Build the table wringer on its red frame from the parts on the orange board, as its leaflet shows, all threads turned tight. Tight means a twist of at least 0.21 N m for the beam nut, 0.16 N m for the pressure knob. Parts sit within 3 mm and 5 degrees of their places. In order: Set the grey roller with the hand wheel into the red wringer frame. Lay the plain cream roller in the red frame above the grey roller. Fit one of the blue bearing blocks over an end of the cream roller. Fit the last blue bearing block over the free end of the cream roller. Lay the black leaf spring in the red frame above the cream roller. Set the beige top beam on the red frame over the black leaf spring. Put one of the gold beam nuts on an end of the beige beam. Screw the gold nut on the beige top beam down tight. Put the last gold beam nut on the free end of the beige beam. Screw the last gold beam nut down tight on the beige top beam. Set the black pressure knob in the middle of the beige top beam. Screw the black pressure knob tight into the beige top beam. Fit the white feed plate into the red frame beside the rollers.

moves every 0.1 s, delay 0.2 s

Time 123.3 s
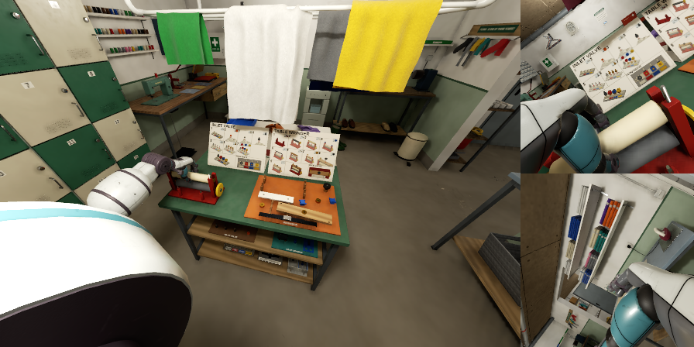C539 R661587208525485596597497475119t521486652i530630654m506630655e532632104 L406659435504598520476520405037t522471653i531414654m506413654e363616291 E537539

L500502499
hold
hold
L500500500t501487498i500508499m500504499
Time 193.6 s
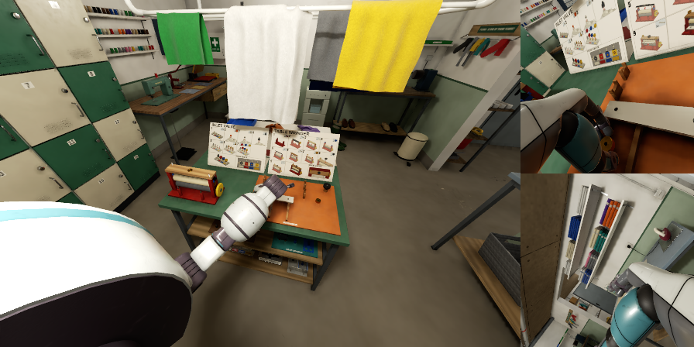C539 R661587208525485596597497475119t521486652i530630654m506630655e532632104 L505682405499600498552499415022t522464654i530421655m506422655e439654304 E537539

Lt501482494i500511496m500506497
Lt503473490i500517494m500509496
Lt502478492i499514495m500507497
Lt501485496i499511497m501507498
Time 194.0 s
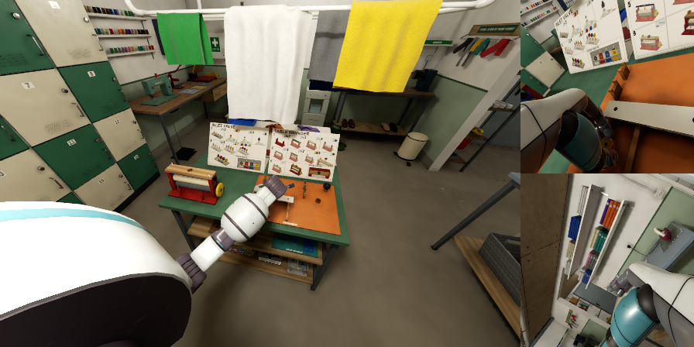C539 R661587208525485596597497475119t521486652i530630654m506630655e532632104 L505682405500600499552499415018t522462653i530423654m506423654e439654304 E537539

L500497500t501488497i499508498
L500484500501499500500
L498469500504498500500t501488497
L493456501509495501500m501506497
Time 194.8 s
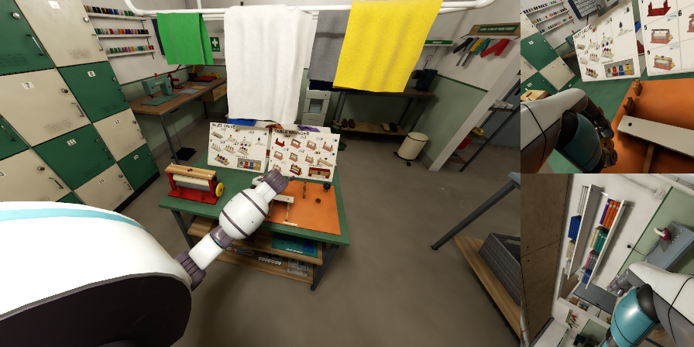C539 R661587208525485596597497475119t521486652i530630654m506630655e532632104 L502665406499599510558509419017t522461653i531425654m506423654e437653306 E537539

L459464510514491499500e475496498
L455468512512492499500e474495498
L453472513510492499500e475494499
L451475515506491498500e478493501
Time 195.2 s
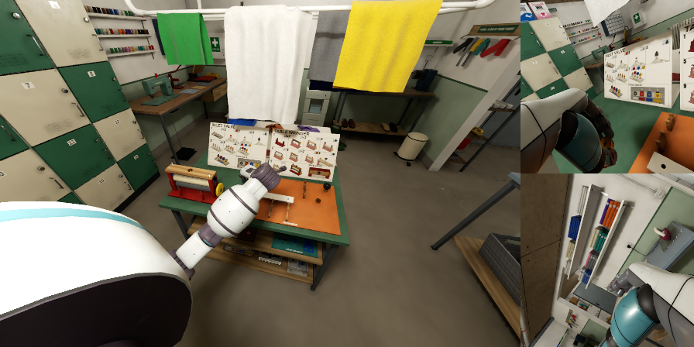C539 R661587208524485596597497475119t521486652i530630654m506630655e532632104 L485646411497594534568526432017t522461653i531425654m506423654e425650306 E537539

L451477516503491497500t501487496e481492503
L450479516501492497500e483492504
L449481516501492497500e484492504
L447483516501492497500e484492504
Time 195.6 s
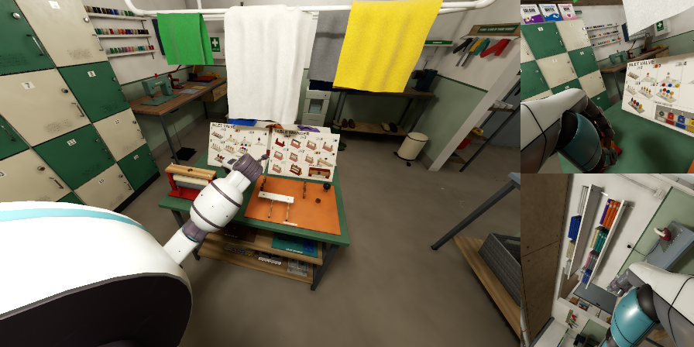C539 R661587209524485596597497475119t521486652i530630654m506630655e532632104 L465636418496591540577528443017t522461653i531425654m506423654e417647307 E537539

L447484516501492497500e485492504
L447487516501492497500t501485496i499508497e486492504
L447488517501491497500e487492505
L446490517501491497500e488491505
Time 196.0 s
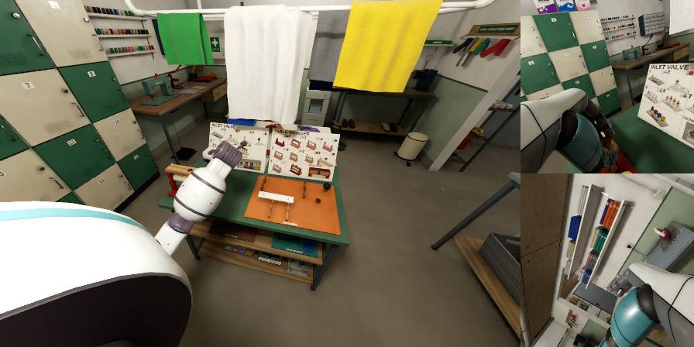C539 R661587208524485596597497475119t521486652i530630654m506630655e532632104 L445630424496591540583525451017t522461653i531425654m506423654e412645308 E537539

L446491517500492497500e488491506
L446493517498492497500t502484495i499509497e489489509
L446495517496492497500e490487514
L446496518493491496500e491482520
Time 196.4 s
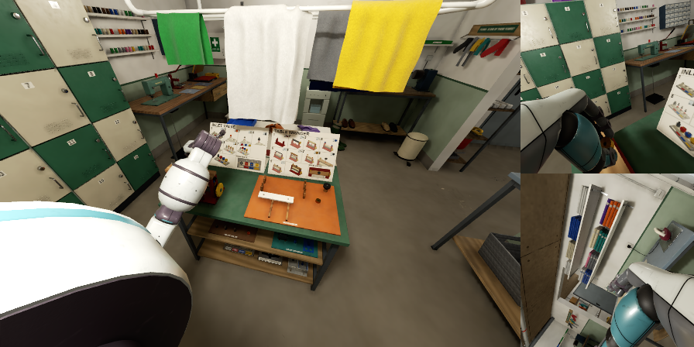C539 R661587208524485596597497475119t521486652i530630654m506630655e532632104 L423625431496591540590521461017t522461653i531425654m506423654e407641310 E537539

L446499519489491496500e491477525
L446501520487492497500e491473528
L446505519486492497500e491470529
L448512518485491498500e492470528
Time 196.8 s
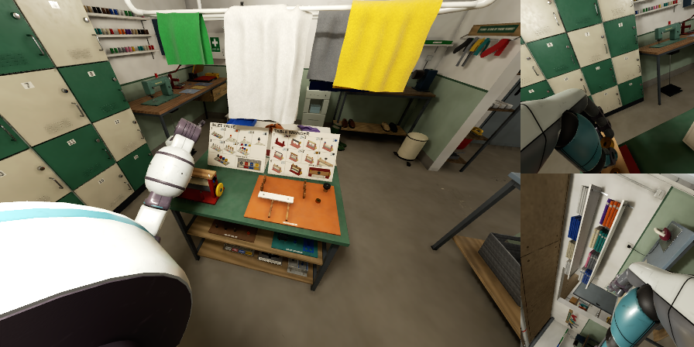C539 R661587208524485596597497475119t521486652i530630654m506630655e532632104 L397624440498596528595510472017t522461653i531425654m506423654e402631321 E537539

L452516517486491498500e494469528
L466523513487493499500
L480523508491495499500
L492516503495497500500
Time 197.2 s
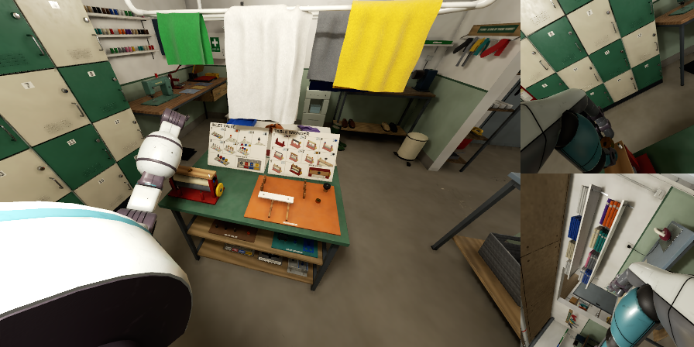C539 R661587208525485596597497475119t521486652i530630654m506630655e532632104 L379629445499600509598502481017t522461653i531425654m506423654e400621330 E537539

L498505501
hold
hold
hold
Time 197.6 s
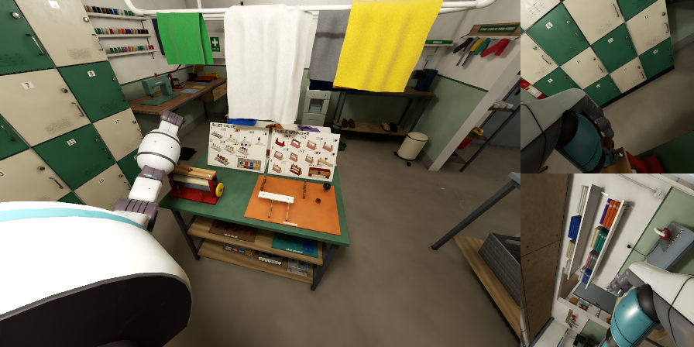C539 R661587208525485596597497475119t521486652i530630654m506630655e532632104 L373636447501600500599499486017t522461653i531425654m506423654e401617334 E537539

Le512507502
Le525512505
L502501500t501484495i499510497m501508497e533513506
Le534511507
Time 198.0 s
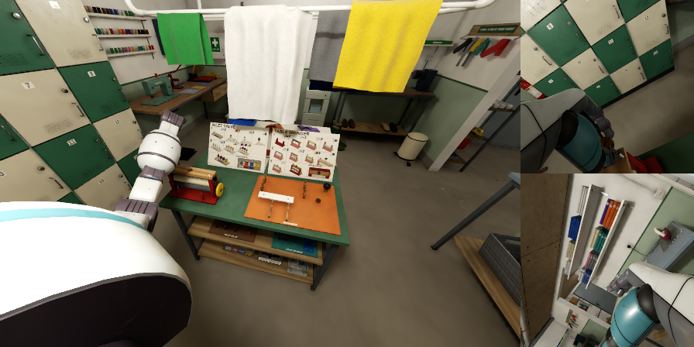C539 R661587208525485596597497475119t521486652i530630654m506630655e532632104 L373635447500600500599500486017t522461653i531425654m506423654e402618334 E537539

Le535509508
L500502500e535508508
Le525504506
hold
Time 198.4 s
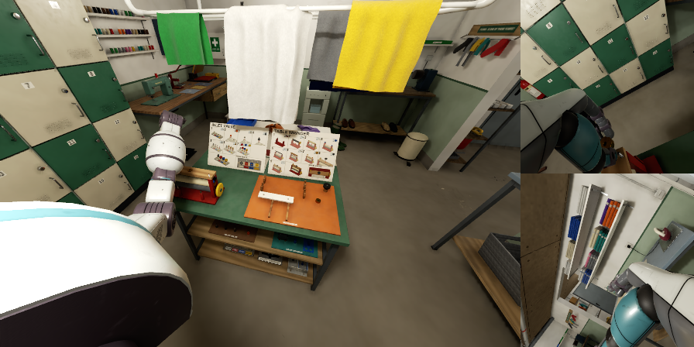C539 R661587208525485596597497475119t521486652i530630654m506630655e532632104 L373635447501600500599499486017t522461653i531425654m506423655e416623337 E537539

hold
hold
L506502502500501501500
L512504505
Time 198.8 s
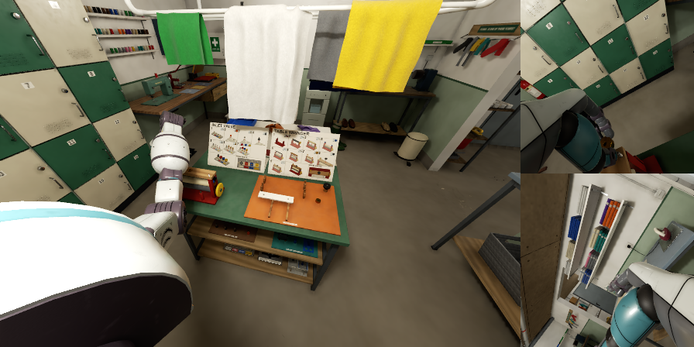C539 R661587208525485596597497475119t521486652i530630654m506630655e532632104 L373636447500600500599500486017t522461653i531425654m506423655e422624339 E537539

L511507505499500501500
L505507503
L502505501
L501502500
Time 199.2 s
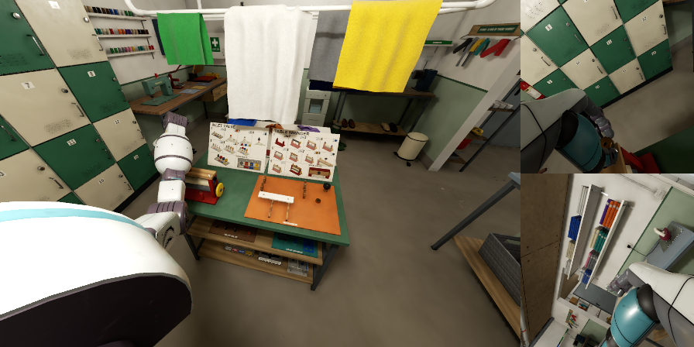C539 R661587208525485596597497475119t521486652i530630654m506630655e532632104 L376637449499600500599501485017t522461653i531425654m506423655e424624339 E537539

Lt501485496
L499500501
L498500500
L498499499
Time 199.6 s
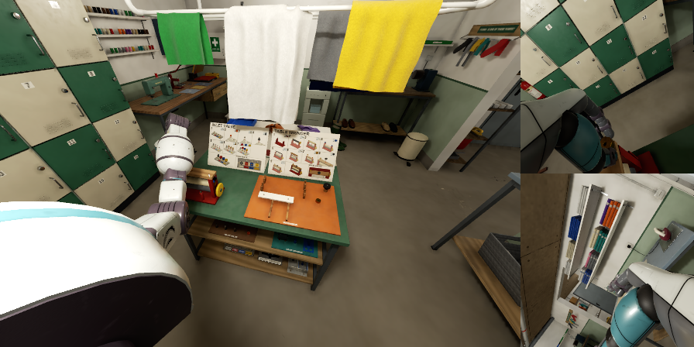C539 R661587208525485596597497475119t521486652i530630654m506630655e532632104 L377639449499600499599501486017t522461653i531425654m506423655e424624339 E537539

L500499498i498508497
L501500498
L501502499
L500503500
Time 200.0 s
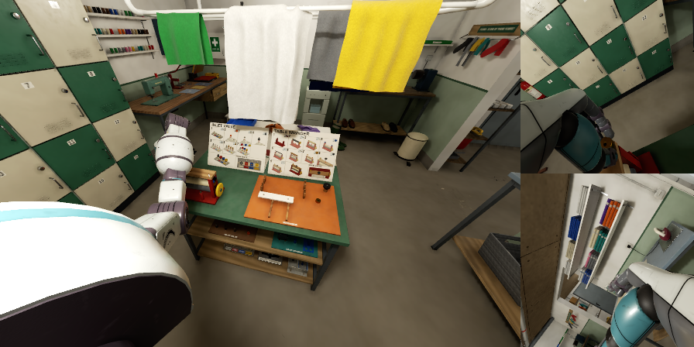C539 R661587208525485596597497475119t521486652i530630654m506630655e532632104 L377639449499600499599501486017t522462653i531425654m506423654e424624339 E537539

L500503500
hold
hold
hold
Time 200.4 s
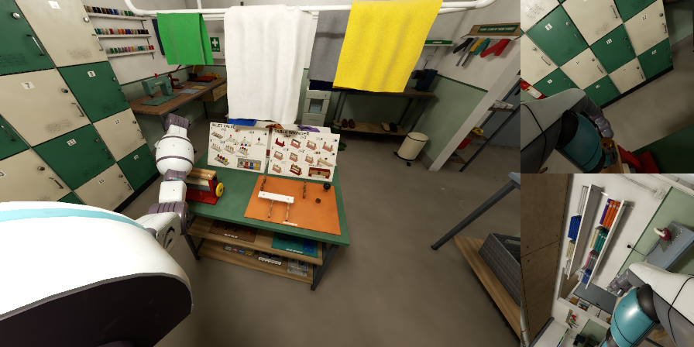C539 R661587208525485596597497475119t521486652i530630654m506630655e532632104 L377639449499600500599501486018t523462653i530424654m506423654e424624339 E537539

L500503499t500488496i499507498m500506497
L500506499500502500500t499490498i499505499m500505498
L500505499500512500500t499492498
L500502499500524500500t499493498i500504499
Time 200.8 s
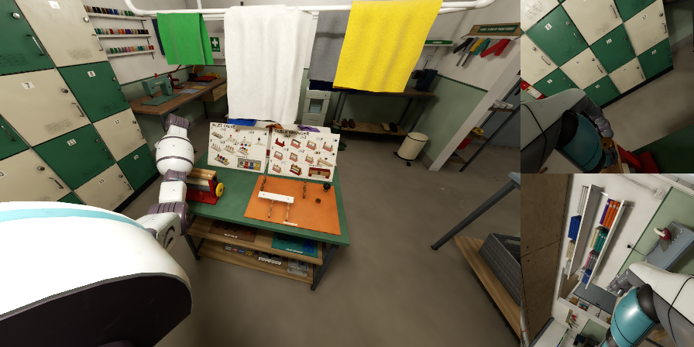C539 R661587208525485596597497475119t521486652i530630654m506630655e532632104 L377641449499600500599501485018t523462653i530424654m505423654e424625338 E537539

L501501498500539500500m501504499
L501501497500551499500t498495499i500503499m501503499
L500501497500558499500
L500501497500559499500i499504499
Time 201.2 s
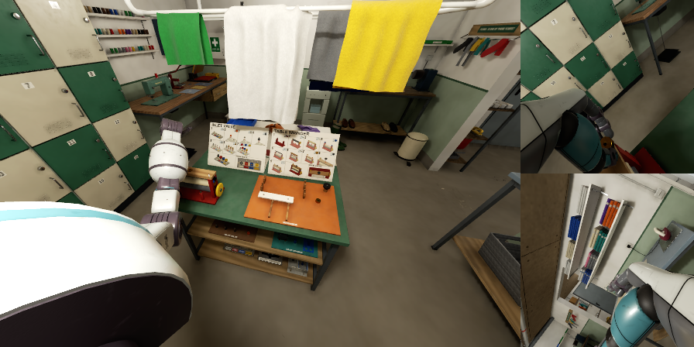C539 R661587208524485596597497475119t521486652i530630654m506630655e532632104 L377641449498600499579501439018t523462653i530423655m506423655e415631329 E537539

L500501496500559498500
L499501496500558498500
L499500497500557498500
L498500497500556498500t498497499i500504499
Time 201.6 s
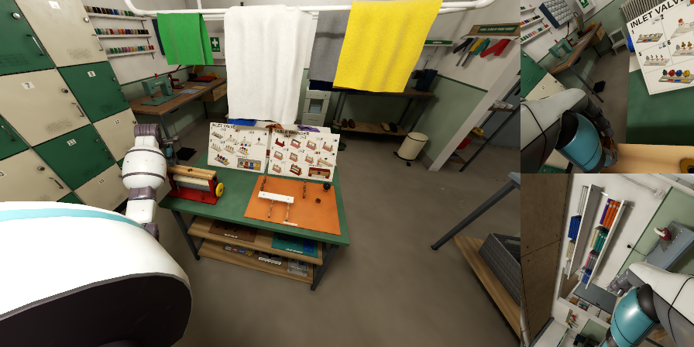C539 R661587208524485596597497475119t521486652i530630654m506630655e532632104 L378641448497600499517499401019t523461653i530423655m506422655e403631321 E537539

L498500497499556497500
L498500497499555497500t498497499i500503499m500503499
L498500498499548498500t500499500i500501500m500502500
L498500498500536498500t501500500i500499500m500501500
